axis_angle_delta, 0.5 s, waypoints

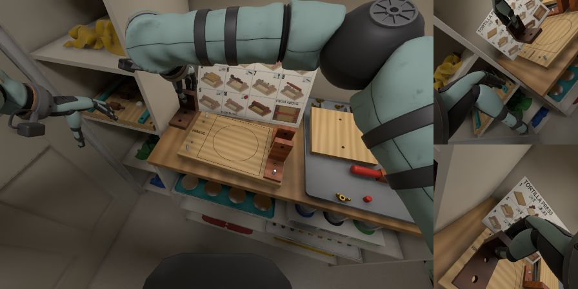R 534 89 204, 0 0 -100, 95 -32 0, 14, tips 12 27 104, 17 53 105, 3 54 105. L 431 301 181, 0 0 -100, -91 42 0, 81, tips 13 10 103, 18 -89 104, 3 -90 105. Base. Camera 146 3 498, 61 1 -80, 1 -100 0

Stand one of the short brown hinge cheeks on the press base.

right position: 0.0 -0.5 -6.5; gripper: 0.0; thumb: 0.3 2.3 -1.0; index: 0.0 -1.6 -0.6; middle: 0.0 -0.9 -0.4
left position: 0.1 0.0 0.0; rotation: -0.06 -0.98 -0.17 0.2
base: 0.0 0.0 0.0
